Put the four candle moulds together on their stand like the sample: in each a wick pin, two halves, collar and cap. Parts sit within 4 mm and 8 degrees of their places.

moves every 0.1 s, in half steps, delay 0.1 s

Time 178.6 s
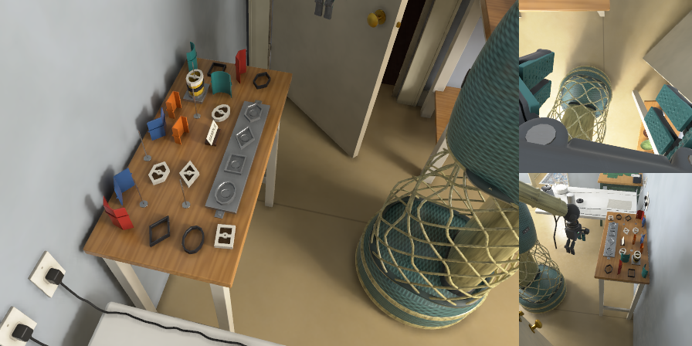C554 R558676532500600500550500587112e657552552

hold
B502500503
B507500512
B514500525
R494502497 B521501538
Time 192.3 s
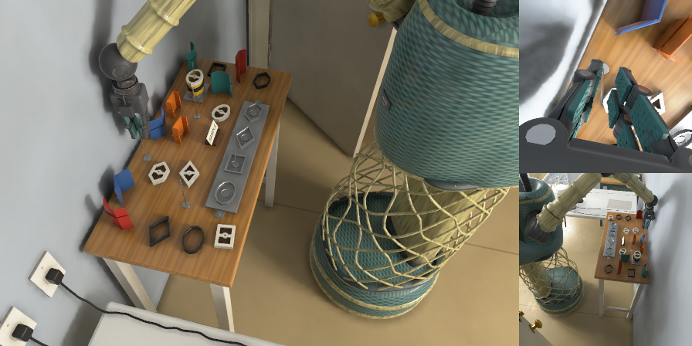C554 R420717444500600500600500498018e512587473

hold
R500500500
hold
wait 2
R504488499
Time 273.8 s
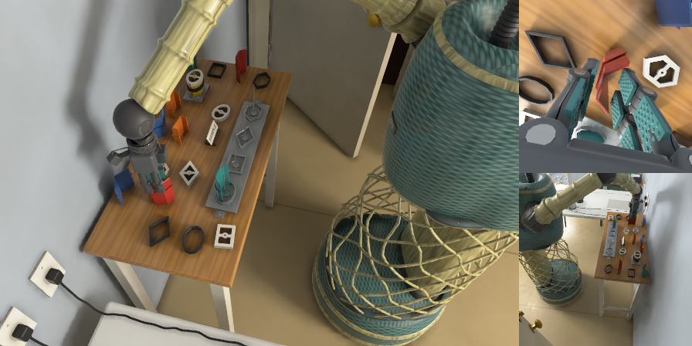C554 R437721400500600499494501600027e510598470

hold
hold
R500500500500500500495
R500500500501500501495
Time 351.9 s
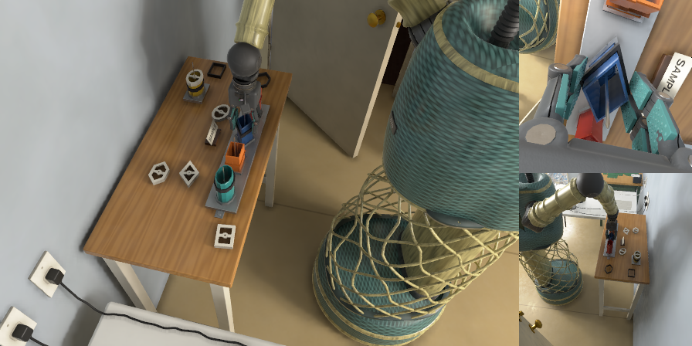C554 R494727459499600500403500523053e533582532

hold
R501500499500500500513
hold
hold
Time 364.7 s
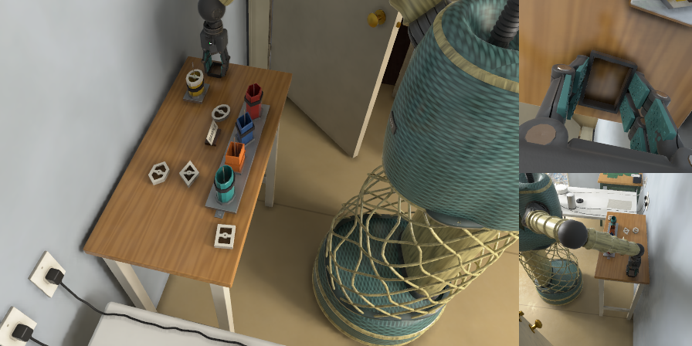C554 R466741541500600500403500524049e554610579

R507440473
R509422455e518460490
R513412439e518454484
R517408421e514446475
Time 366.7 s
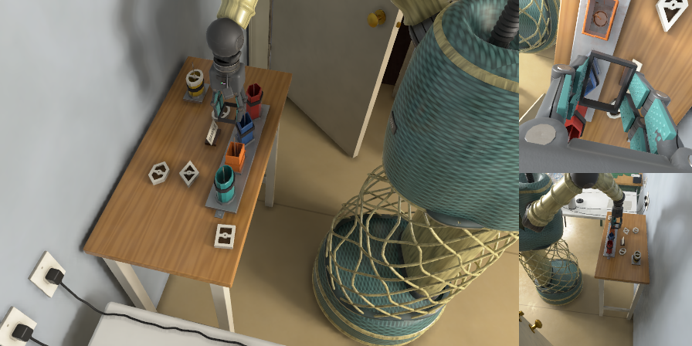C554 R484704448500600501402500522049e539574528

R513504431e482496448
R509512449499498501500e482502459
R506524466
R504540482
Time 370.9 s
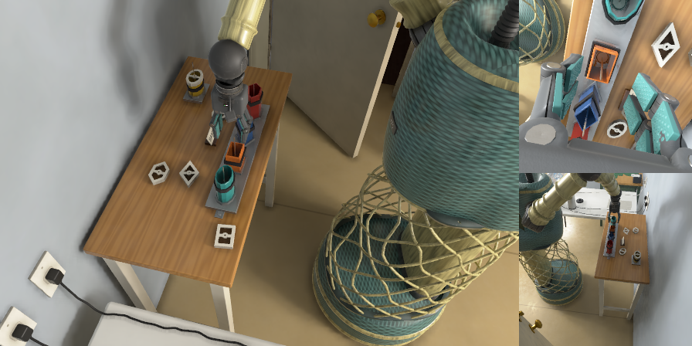C554 R485705432500600500402500522062e533573513

R415506489500504500500e460538489
R398516486
R388534484500504500500
R384552483
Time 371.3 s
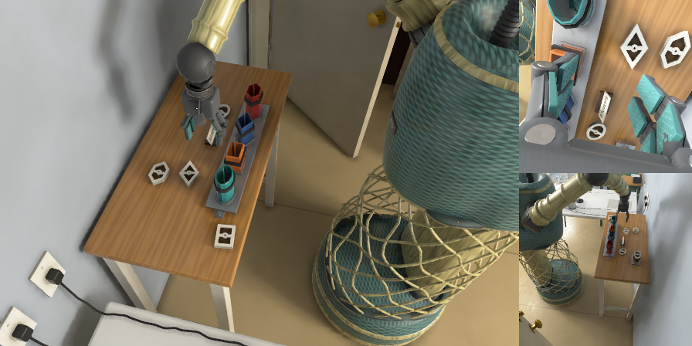C554 R466707430500600500403500524072e525580511

R387568483500504500500e434582459
R390580486e435590460
R404580489500502503500e443582460
R424568489e456570465
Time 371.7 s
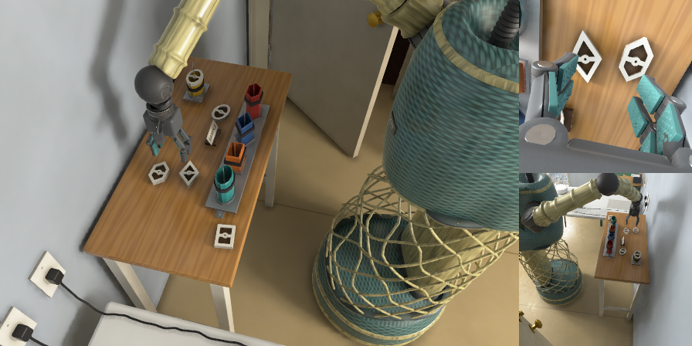C554 R442722427502600500404502526072e511598502

R451548490500502503500e473548476
R470530496e486530486
R486512500e494510494
R496504499500500503500e499502499
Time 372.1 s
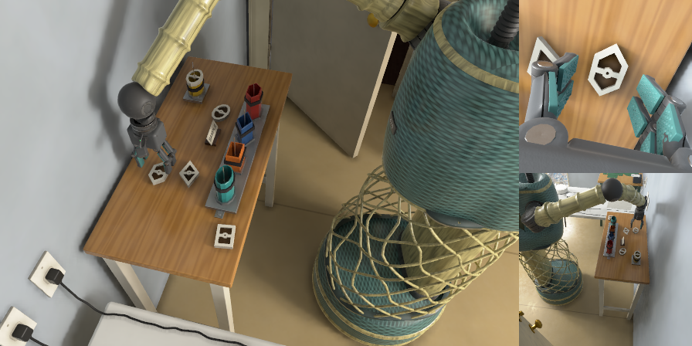C554 R432732425501600500404501527072e504609497

hold
hold
R501518499
R501536499
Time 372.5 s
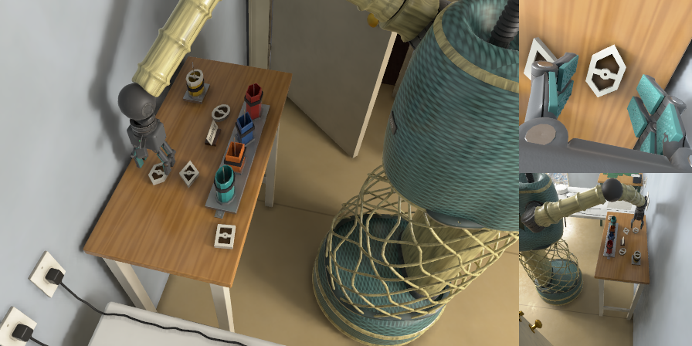C554 R431732425500600500404500527072e504610496

R501542499
R499534499500502500494
R500526500
R500520500
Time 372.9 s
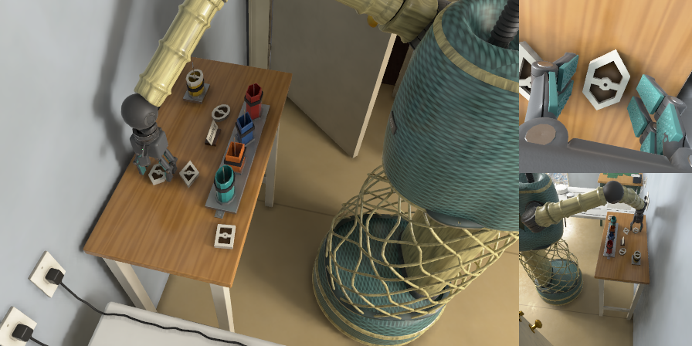C554 R432740425500600500404500528068e502614494

R500510500
hold
hold
R500500500500500500479
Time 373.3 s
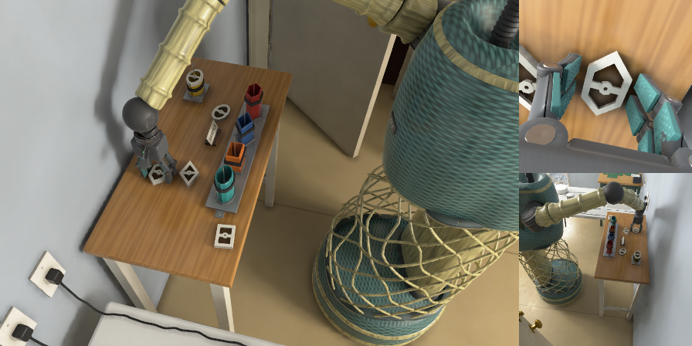C554 R432742425500600500404500528066e501615494

hold
hold
hold
hold
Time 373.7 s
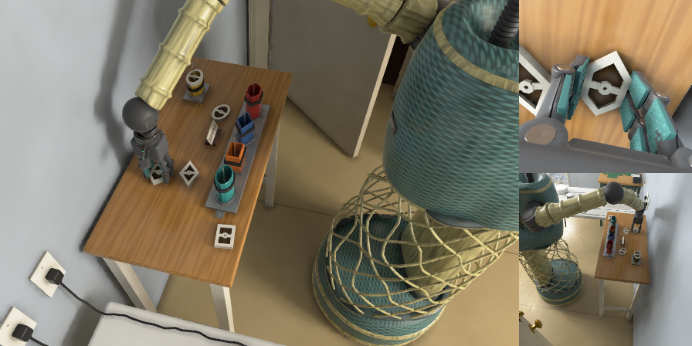C554 R432742425500600500404500528049e501615494

hold
R501490499500500500494
R504478501
R513460510e514472523
R524444521500498500500e523458534
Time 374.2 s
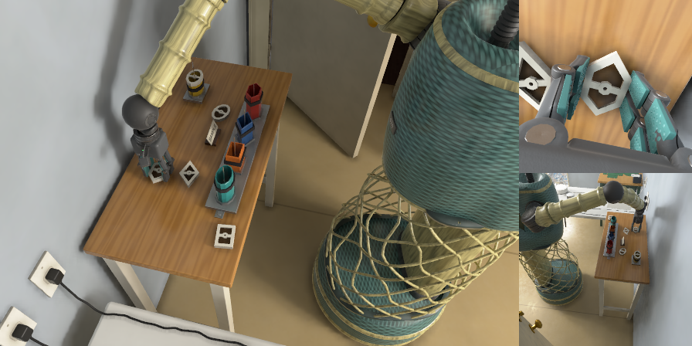C554 R432739425500600500404500528049e502614494

R538428535e535440547
R552416547e547428558
R566412561500498500500e558422572
R578414569e566422581
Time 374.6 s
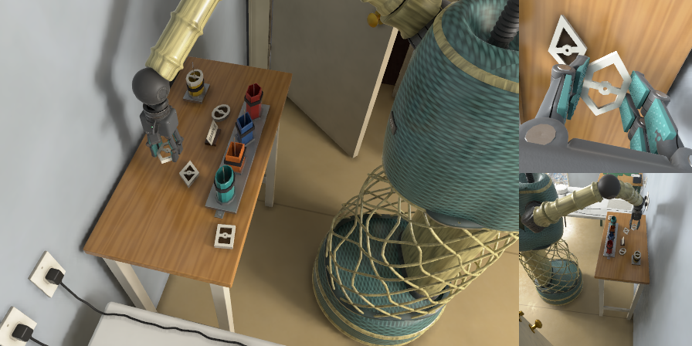C554 R441724433499600500404499527049e509601504

R583422575500498497500e572428583
R583430575501498496500e573438582
R583448575503498497500e572452581
R583466575501498499500
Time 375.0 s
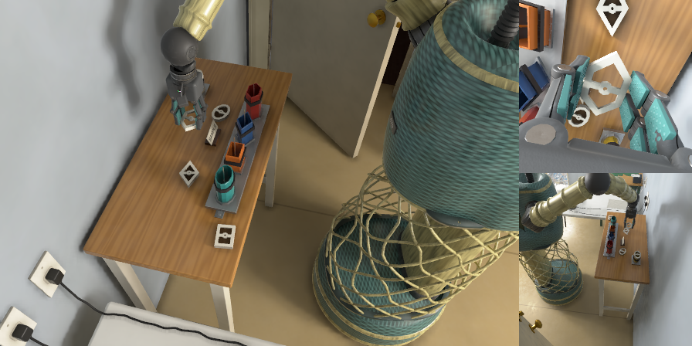C554 R459708449499600500403499525049e525586521

R583484575501498499500
R583494575500496497500
R583500575e565486574
R583500575501498499500e568490574
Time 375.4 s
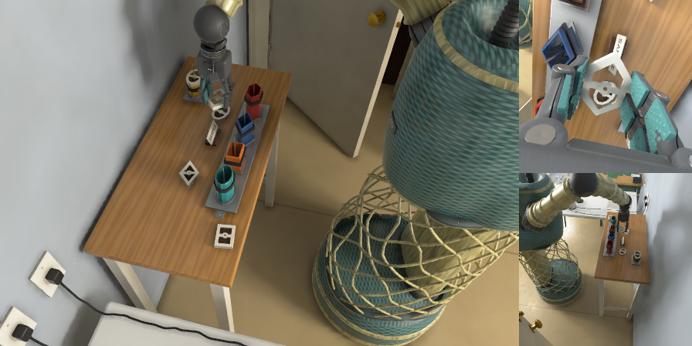C554 R477704465499600499403499523049e540578538

R582500574e569492569
R578500569503498497500e568496565
R566500558
R551502545501498499500
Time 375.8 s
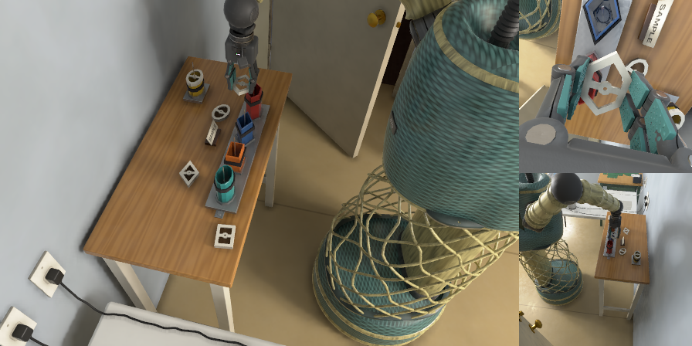C554 R494704480499600500402499522049e555577553

R535506530
R521510518
R508508508
hold
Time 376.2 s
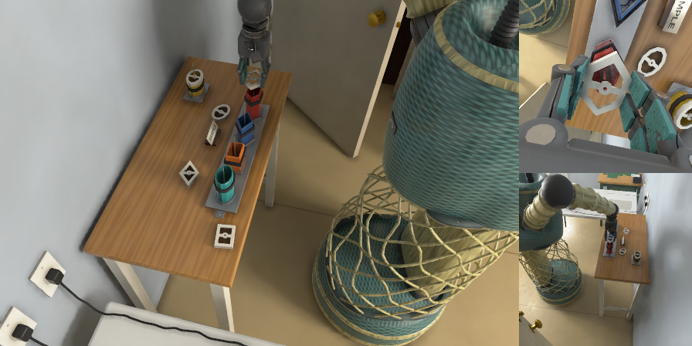C554 R500706486500600500402500521049e563577560

hold
hold
R501504499
R500512500
R500516500
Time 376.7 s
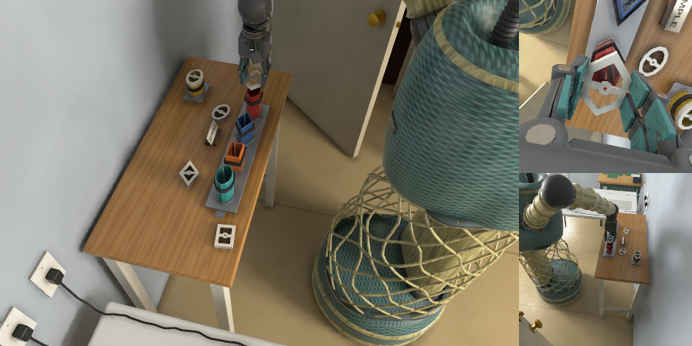C554 R500706486500600500402500521049e563577560

R499518499500502500500
R500524497e482510499
R501528499
R500524500
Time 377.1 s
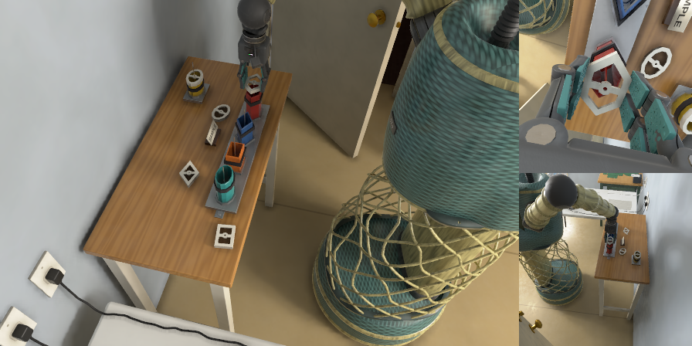C554 R500711486500600500402500522049e560578559

R500514500
R500508500
R501508499
R500508500
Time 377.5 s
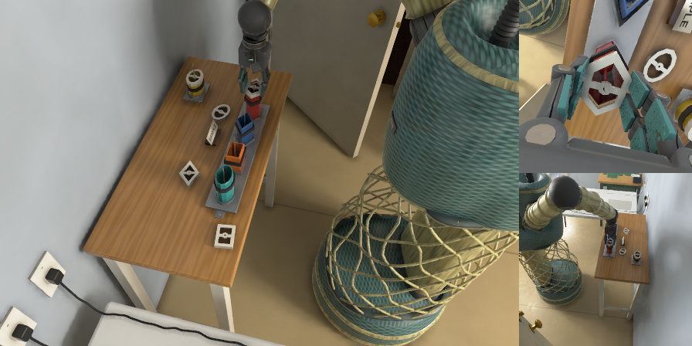C554 R500714486500600500402500522049e557579558

R500506500
hold
hold
hold
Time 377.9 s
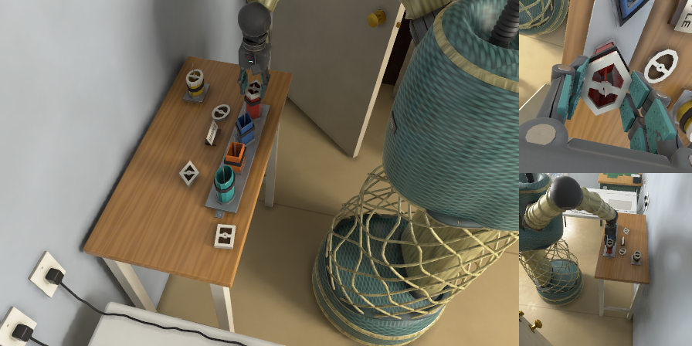C554 R500716486500600500402500522049e556580558

R500500500500500500513
hold
hold
hold
hold
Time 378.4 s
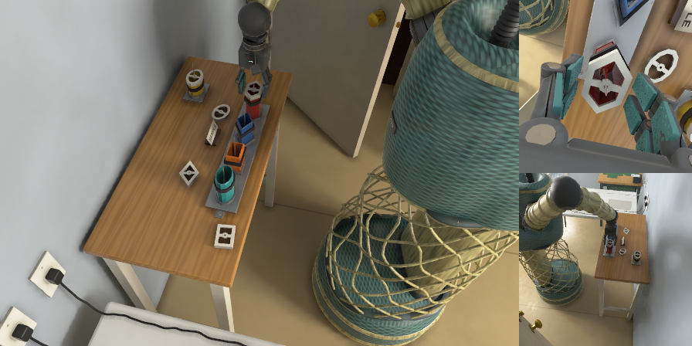C554 R500716486500600500402500522062e556580558

hold
R501488499
R500474497
R496458499
R486450500500504500500e525492509
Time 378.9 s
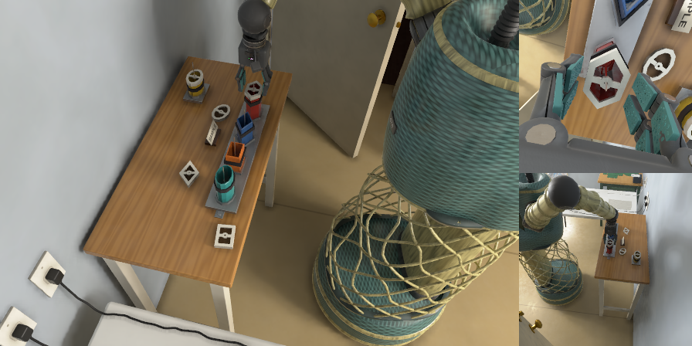C554 R500712486500600500402500522062e558579558

R467460501500512500500e508496500
R448480501500518500505e486500489
R425494501500524500500e465502476
R412502503500530500500e455508469
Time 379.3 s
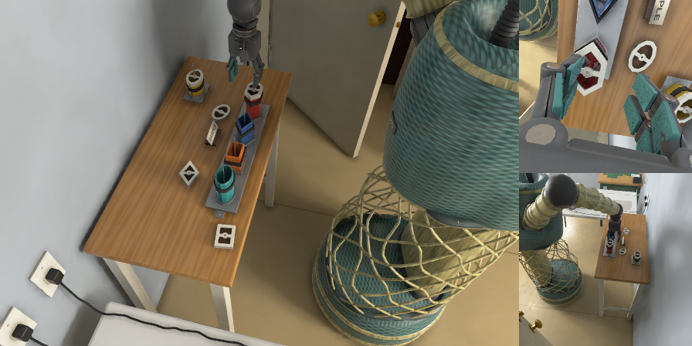C554 R492705486500600500405500532067e560578558

R417516504500528500500
R432534503500522500500
R455560503499516501500
R475582500500508503500e448532479
